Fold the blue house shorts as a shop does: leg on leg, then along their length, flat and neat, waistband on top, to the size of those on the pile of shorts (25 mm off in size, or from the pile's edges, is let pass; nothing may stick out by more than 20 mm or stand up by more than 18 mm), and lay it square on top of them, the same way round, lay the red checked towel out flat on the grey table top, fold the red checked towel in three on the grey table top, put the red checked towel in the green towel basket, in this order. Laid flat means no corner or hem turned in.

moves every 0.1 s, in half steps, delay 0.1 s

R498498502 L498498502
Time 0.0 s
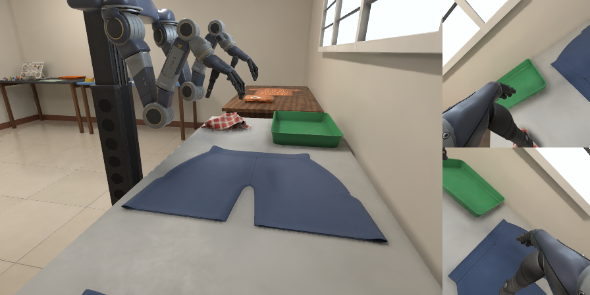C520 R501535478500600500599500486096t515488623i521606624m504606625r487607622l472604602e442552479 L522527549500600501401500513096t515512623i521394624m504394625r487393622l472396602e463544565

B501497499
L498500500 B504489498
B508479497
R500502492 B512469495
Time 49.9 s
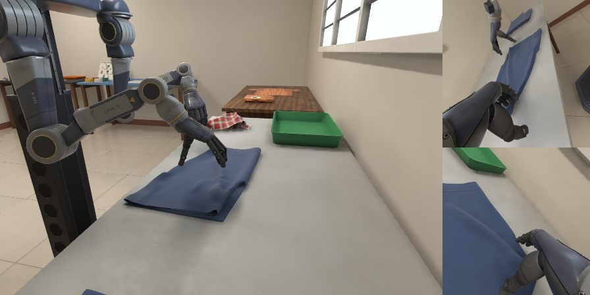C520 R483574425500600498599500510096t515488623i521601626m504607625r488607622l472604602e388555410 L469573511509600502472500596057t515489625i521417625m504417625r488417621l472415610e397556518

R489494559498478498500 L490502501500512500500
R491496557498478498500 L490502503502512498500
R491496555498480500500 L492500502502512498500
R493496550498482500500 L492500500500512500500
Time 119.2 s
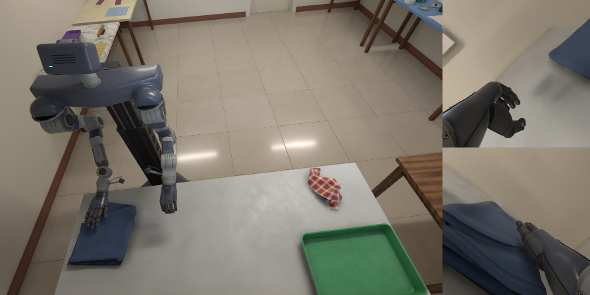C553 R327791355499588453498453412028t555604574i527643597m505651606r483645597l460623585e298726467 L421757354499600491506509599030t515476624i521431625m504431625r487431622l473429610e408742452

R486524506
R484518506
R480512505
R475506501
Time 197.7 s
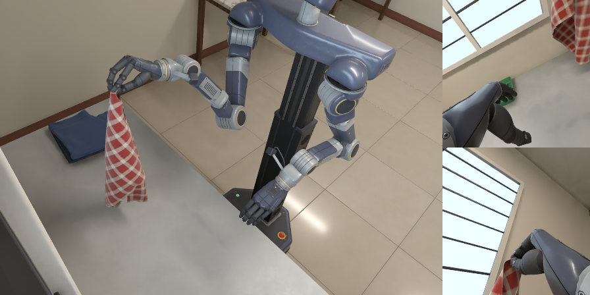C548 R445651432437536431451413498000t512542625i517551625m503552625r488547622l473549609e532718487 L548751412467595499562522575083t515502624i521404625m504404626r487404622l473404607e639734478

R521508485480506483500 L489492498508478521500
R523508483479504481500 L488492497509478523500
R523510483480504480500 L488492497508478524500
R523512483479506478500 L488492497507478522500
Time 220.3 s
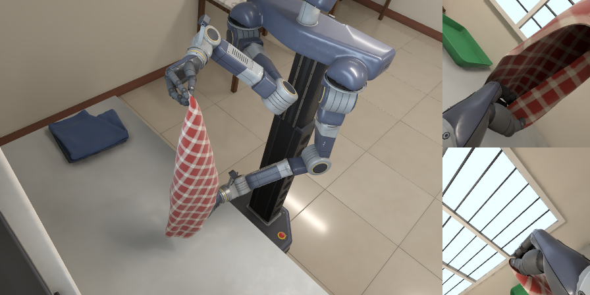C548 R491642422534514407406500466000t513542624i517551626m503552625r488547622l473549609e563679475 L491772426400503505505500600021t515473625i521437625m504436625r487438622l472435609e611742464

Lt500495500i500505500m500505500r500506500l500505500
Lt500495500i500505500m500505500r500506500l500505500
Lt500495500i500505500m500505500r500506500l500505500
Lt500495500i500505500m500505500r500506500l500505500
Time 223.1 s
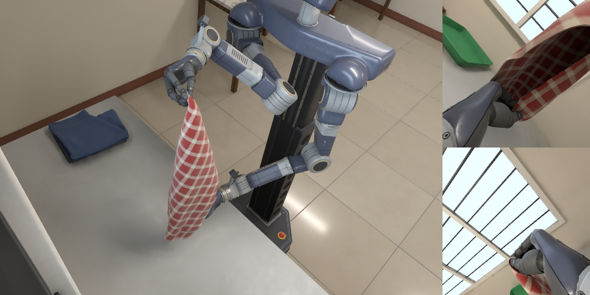C548 R490642421532514406405500468000t513542624i517551626m503552625r488547622l473549609e563679474 L492772428400506504504500600000t514461625i520449626m503451625r487453621l472451609e612742471

R482500489502510499500 L517492517500496493500e498490574
R476502488502512499500 L520492517498496491500e500488564
R474502485501512502500 L520492517498496491500e504488556
R471506484501512502500 L519490516500496490500
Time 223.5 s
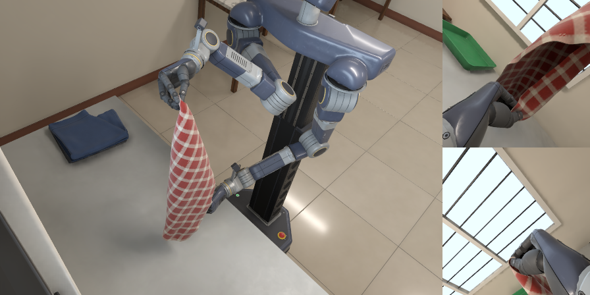C548 R484643417524516404403500476000t513542624i517551626m503552625r488547622l473549609e562680474 L496770431401512501501500600000t514460625i520449626m503451625r487453621l472451609e612740486

R469506485501512502500 L520488513500496490500
R466506485503514500500e495498496 L520486513499496488500
R464506485502516499500 L517486510499496488500
R463506483500516500500 L515484506498500487500
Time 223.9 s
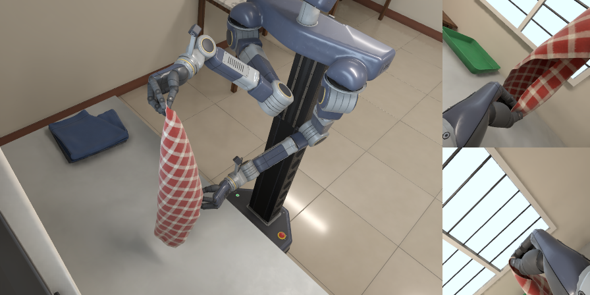C548 R476645413514517402401500486000t513542624i517551626m503552625r488547622l473549609e560680473 L500768433402521498498500600000t514460625i520449626m503451625r487453621l472451609e613736498

R457508482503518500500 L514484502495504486500
R450512482504520499500 L513480498492510486500
R442514486504522499500 L517478493489514486500
R434516489504522499500 L520476490488516484500
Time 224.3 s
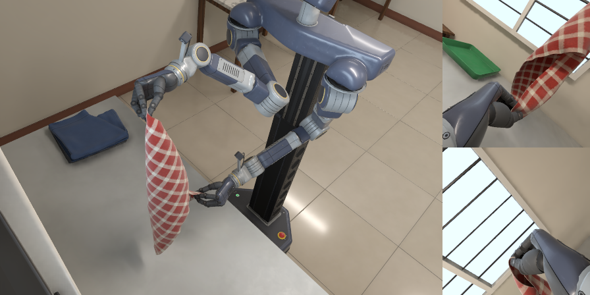C548 R464648409500520402400501501000t513542624i517551625m503552625r488547622l473549609e555681472 L503764432405532503505506600000t514460625i520449626m503451625r487453621l472451609e615734500

R428518491506522501500 L520472487488516484500
R426520498506522501500e467496492 L523470483487516482500
R428522504504524499500e470492493 L523470481487516482500
R433524510504524499500e471496494 L523468481486516485500
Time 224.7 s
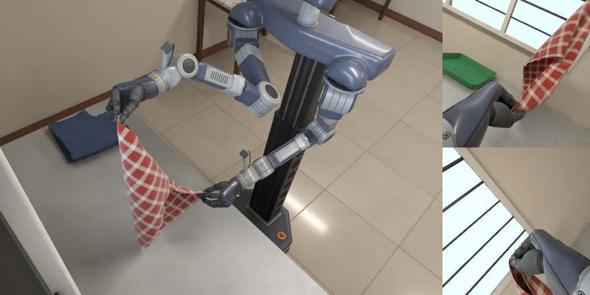C548 R447653407483524404402500518000t513542624i517551625m503552625r488547622l473549609e548680470 L508759429412545510518514597000t514460625i520449626m503451625r487453621l472451609e622735495

R436528515504522499500e472500496 L523466478486518485500
R439528525506520498500 L520464470485516486500
R439532532508518497500 L515464464482514489500
R436536538508518497500 L512462452480514490500
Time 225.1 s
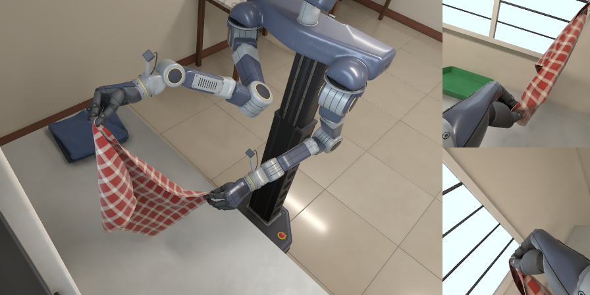C548 R432660412469529409405500532000t513542624i517551625m503552625r488547622l473549609e541680469 L513752422418556515532523592000t514460625i520449626m503451625r487453621l472451609e625737486

R432538543508518497500 L506460441478514491500
R434540546508518497500 L500460433478514491500
R436544548509516496500 L496460428480514490500m502506497
R440546547509516496500e464506502 L491460427480514490500
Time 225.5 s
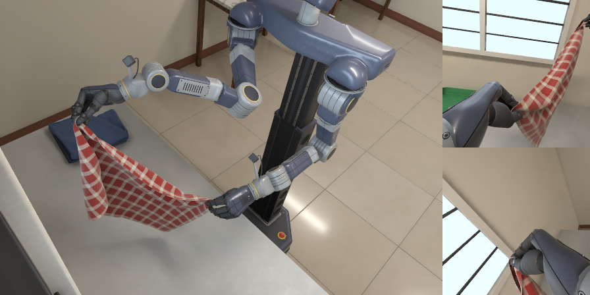C548 R416669421459536416410500544000t513542624i517551625m503551625r488547622l473549609e532682469 L513744407424564514544534583000t514460625i520449626m503451625r487453621l472451609e615741476

R446544545508516497500 L488460430478514491500
R457544542508516497500 L484462435481514491500
R463546540508516497500 L480462440481512491500
R467546537506512495500 L477464445481508494500
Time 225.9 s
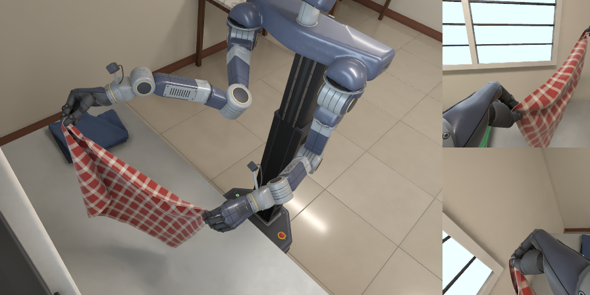C548 R405680430450542424416500555000t513542624i517551625m504551625r488547622l473549609e526685470 L509736391430571512555542572000t514460625i520449626m505450625r487453621l472451609e601742461

R471546534506508495500 L475468449483506497500
R475548531506506495500 L472468451484504499500
R478548531505506496500e483514507 L470468453484504499500
R480548530505506496500e485512506 L467470452484504499500
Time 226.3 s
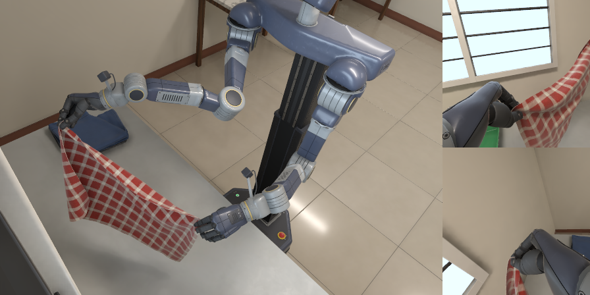C548 R399691437448547429419500559000t513542624i517551625m504551625r488547622l473549609e522689472 L503729379432573506559549564000t514460625i520449626m505450625r487453621l472451609e592739450

R483548527506506495500 L467472452484504499500
R486548525506504495500 L466472453484504499500
R488546524505504496500 L465472456486502501500
R489544523505506496500 L466474458487502500500
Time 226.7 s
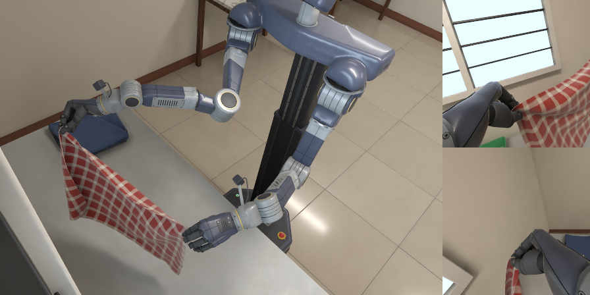C548 R395703442447552433422500562000t513542624i517551625m504551625r488547622l473549609e519693474 L494723368433574500561556556000t514460625i520449626m505450625r487453621l472451609e585734439

R494542522505504496500 L466476461487504500500
R497540520503504498500 L468478464488502501500
R499538518503504498500 L469480465490502500500
R499534516505504496500 L470482470490502500500
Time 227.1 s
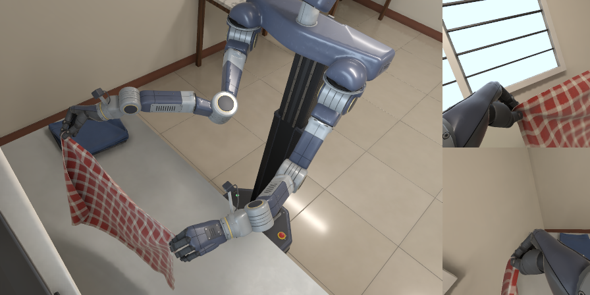C548 R394712446446556437424499564000t513542624i517551625m504551625r488547622l473549609e518697476 L487719359433574496563560550000t514460625i520449626m505450625r487453621l472451609e579727431

R499530516 L474482475490502500500
R502518509 L483488487
R502504506e496494498
Re496492498
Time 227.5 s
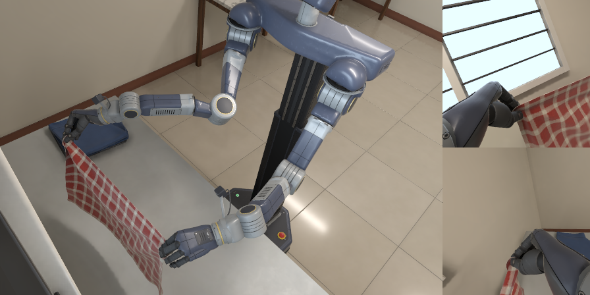C548 R393717447446557438424500565000t513542624i517551625m504551625r488547622l473549609e518699476 L482717355433574494564562546000t514460625i520449626m505450625r487453621l472451609e576723427

hold
hold
hold
hold
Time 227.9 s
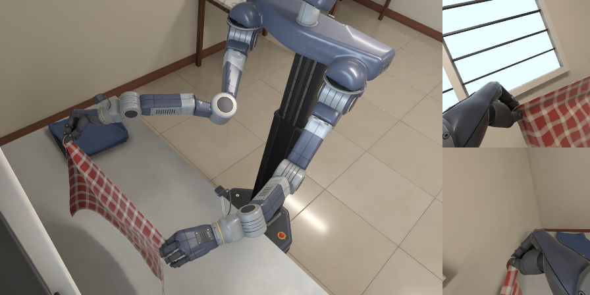C548 R394717447446557438424499565000t513542624i517551625m504551625r488547622l473549609e518698476 L483716355433574493564562546000t514460625i520449626m505450625r487453621l472451609e576723428

hold
hold
hold
hold
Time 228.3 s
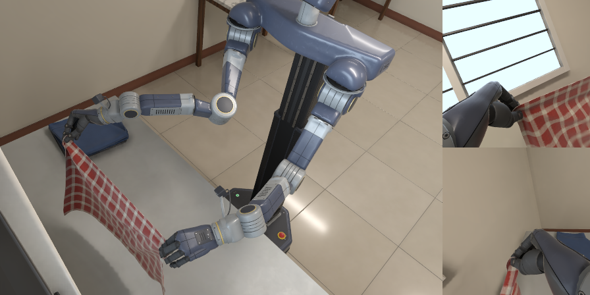C548 R393717447446557438424499565000t513542624i517551625m504551625r488547622l473549609e518698476 L483717355433574493564562546000t514460625i520449626m505450625r487453621l472451609e576723428

hold
hold
hold
hold
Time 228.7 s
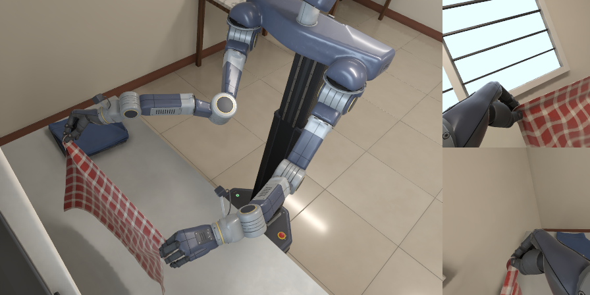C548 R393717447446557438424499565000t513542624i517551625m504551625r488547622l473549609e518698476 L483717355433574493564562546000t514460625i520449626m505450625r487453621l472451609e576723428

hold
hold
hold
hold
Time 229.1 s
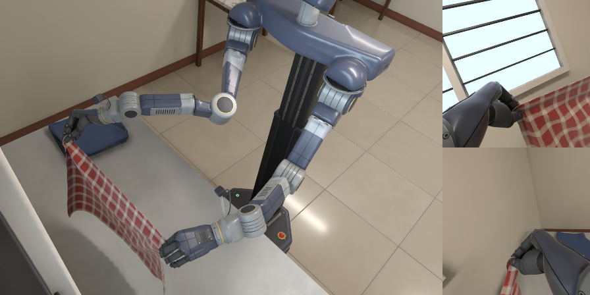C548 R393717447446557438424499565000t513542624i517551625m504551625r488547622l473549609e518698476 L483717355433574493564562546000t514460625i520449626m505450625r487453621l472451609e576723428

hold
hold
hold
hold
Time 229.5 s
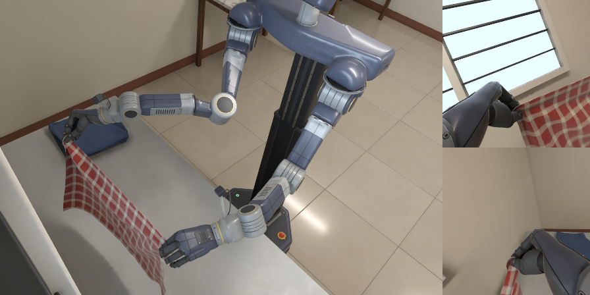C548 R393717447446557438424499565000t513542624i517551625m504551625r488547622l473549609e518698476 L483717355433574493564562546000t514460625i520449626m505450625r487453621l472451609e576723428

hold
hold
hold
hold
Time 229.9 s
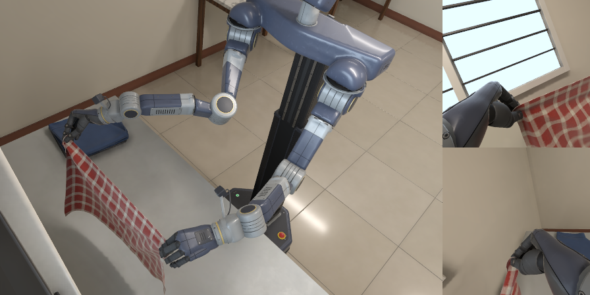C548 R393717447446557438424499565000t513542624i517551625m504551625r488547622l473549609e518698476 L483717355433574493564562546000t514460625i520449626m505450625r487453621l472451609e576723428

hold
hold
hold
hold
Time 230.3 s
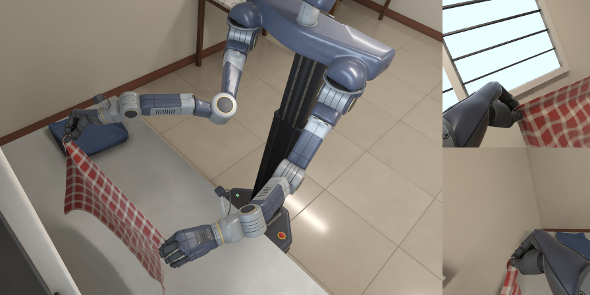C548 R393717447446557438424499565000t513542624i517551625m504551625r488547622l473549609e518698476 L483717355433574493564562546000t514460625i520449626m505450625r487453621l472451609e576723428

hold
hold
hold
hold
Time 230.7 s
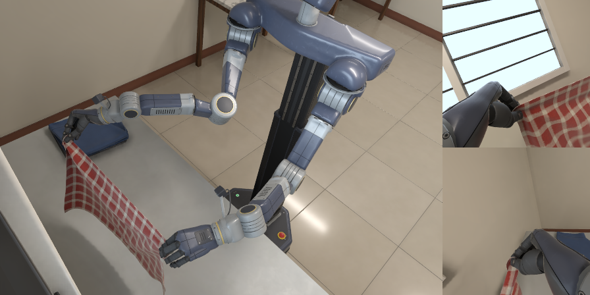C548 R393717447446557438424499565000t513542624i517551625m504551625r488547622l473549609e518698476 L483717355433574493564562546000t514460625i520449626m505450625r487453621l472451609e576723428

hold
hold
hold
hold
hold
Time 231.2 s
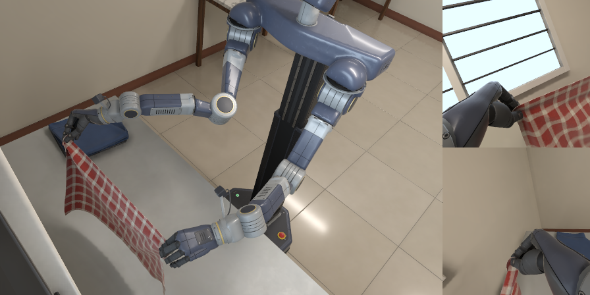C548 R393717447446557438424499565000t513542624i517551625m504551625r488547622l473549609e518698476 L483717355433574493564562546000t514460625i520449626m505450625r487453621l472451609e576723428

hold
hold
hold
hold
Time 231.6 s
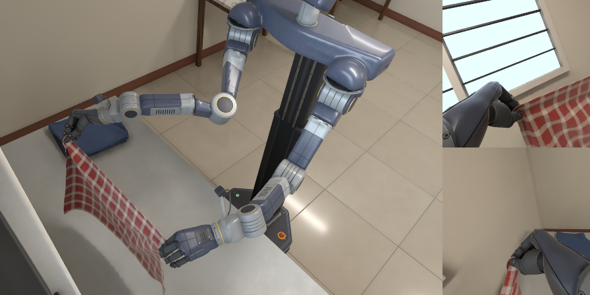C548 R393717447446557438424499565000t513542624i517551625m504551625r488547622l473549609e518698476 L483717355433574493564562546000t514460625i520449626m505450625r487453621l472451609e576723428

R495508496499502498500 L496508495
R487518490498502497500 L489518488
R484522489496502495500 L486522485
R484524492496502495500 L486524488499500498500
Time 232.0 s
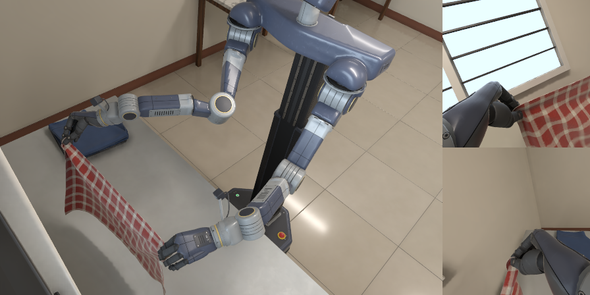C548 R392719445446557438425502566000t513542624i517551625m504551625r488547622l473549609e515698477 L481719353433574493564562546000t514460625i520449626m505450625r487453621l472451609e575722426

R488528494498502497500 L490526490
R491530494496504495500 L492526493497498500500
R493530498496504495500 L495528494
R494532499496502495500 L496534495499500498500
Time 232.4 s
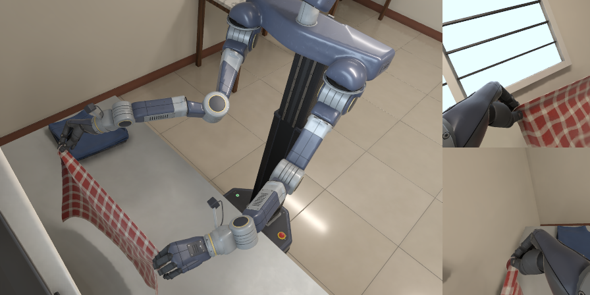C548 R388726443447558438427506568000t513542624i517551625m504551625r488547622l473549609e511700479 L478726350434574492564562546000t514460625i520449626m505450625r487453621l472451609e574721426

R498536501496502495500 L499536498
R501536504496502495500 L502536503499500498500
R508538511497502492500 L510540510498500497500
R516540518497500492500e504506502 L516540515499502496500
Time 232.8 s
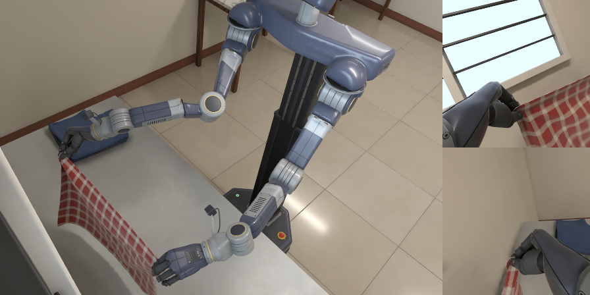C548 R388735443448558437428511569000t513542624i517551625m504551625r488547622l473549609e509702481 L478735350435575492565561545000t514460625i520449626m505450625r487453621l472451609e574722427

R525542527497500492500 L523542525499502496500
R531544532497500492500 L531544532499502496500
R536546535498500491500 L536546535498502494500
R537546540498500491500 L537546537498502494500
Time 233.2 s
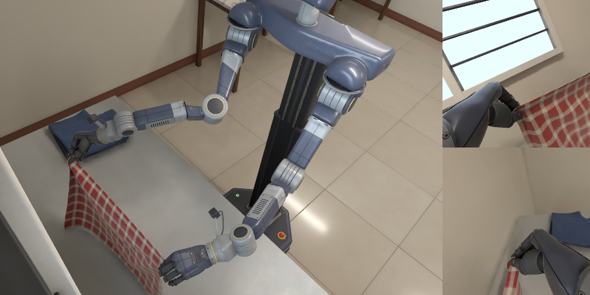C548 R394745448452560436429517569000t513542624i517551625m504551625r488547622l473549609e515706481 L484745355438578492568559544000t514460625i520449626m505450625r487453621l472451609e579728433

R537548540500500493500 L537548537499500496500
R536550538501500494500 L537548537499500496500
R540550540501500494500e530524510 L538550541498500494500
R542552543501500494500 L542552543497500492500
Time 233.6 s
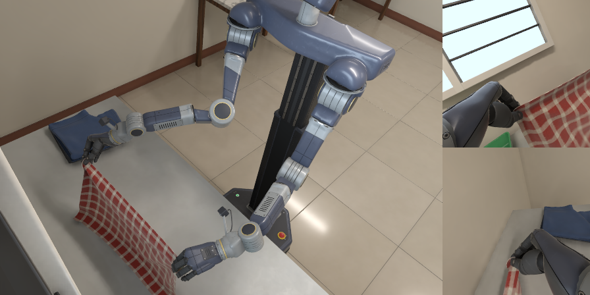C548 R402756456455562436430520569000t513542624i517551625m504551625r488547622l473549609e522712483 L492756363441580491570557543000t514460625i520449626m505450625r487453621l472451609e586735441

R545552544501500494500 L543552545500500493500
R547552547501500494500 L546552546498500494500
R547550547502500496500 L547552547498500494500
R547552547502500496500 L547552550498500494500
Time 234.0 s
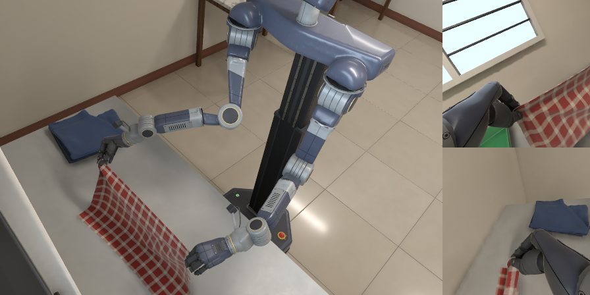C548 R412768466458565436431523569000t513542624i517551625m504551625r488547622l473549609e531720489 L502768373445583490573554543000t514460625i520449626m505450625r487453621l472451609e594740452

R547550547501500494500 L546550548498498494500
R546548548502500493500 L546550546498498494500
R544548547504502495500 L544548547498500494500
R545548544504502495500 L543548545498502494500
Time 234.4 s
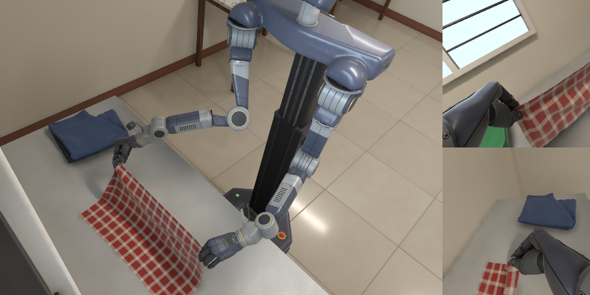C548 R422780476460567438432524569000t513542624i517551625m504551625r488547622l473549609e539727498 L512780383449585488575551543000t514460625i520449626m505450625r487453621l472451609e603742463

R545544544504500495500 L543548545500502493500
R545544544504500495500 L545546544500500493500
R545544544504502495500 L545544544498500494500
R545542544 L544544542498502494500
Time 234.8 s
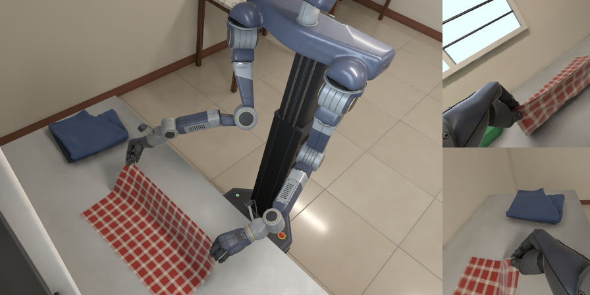C548 R432790486462570440434524571000t513542624i517551625m504551625r488547622l473549609e547732506 L522791393453587487578547542000t514460625i520449626m505450625r487453621l472451609e610742471

R542538543505500496500 L541542542498502494500
R540536540505500496500 L540538540498500494500
R537534537504502495500 L537536537498500494500
R536532535504502495500 L536534535499500496500
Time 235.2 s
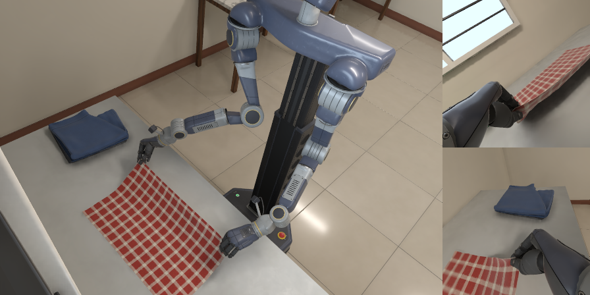C548 R442799495463573442435524572000t513542624i517551625m504551625r488547622l473549609e553733512 L531800401457589486580545540000t514460625i520449626m505450625r487453621l472451609e615741478

R534528532 L532530533501500494500
R530524530505500496500 L530526530499502496500
R529520529505502496500 L529522529499502496500
R528520524505502496500 L526522525499500496500
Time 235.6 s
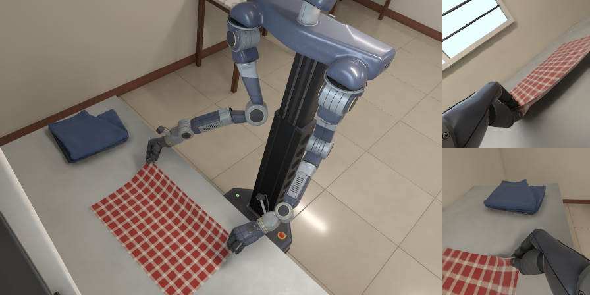C548 R449805502465576445436524573000t513542624i517551625m504551625r488547622l473549609e557732514 L539807408460591486582542540000t514460625i520449626m505450625r487453621l472451609e619740483

R524518522 L522520523498500497500
R523516521503502498500 L522518523499502496500
R521514522503502498500 L521516522499502496500
R520512520503502498500 L520514520498500497500
